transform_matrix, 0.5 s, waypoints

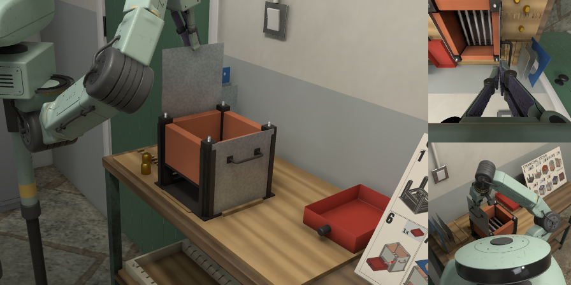R 557 84 362, 27 20 -94, -59 81 1, 1. Base. Camera 584 -1082 600, 3 92 -39, 100 -1 4
matrix: -0.763 -0.588 0.270 0.557 -0.551 0.809 0.205 0.084 -0.339 0.007 -0.941 0.362; gripper: 0.001
base: 0.000 0.000 0.000

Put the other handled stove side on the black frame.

matrix: -0.761 -0.589 0.273 0.555 -0.553 0.808 0.202 0.087 -0.340 0.003 -0.941 0.253; gripper: 0.000
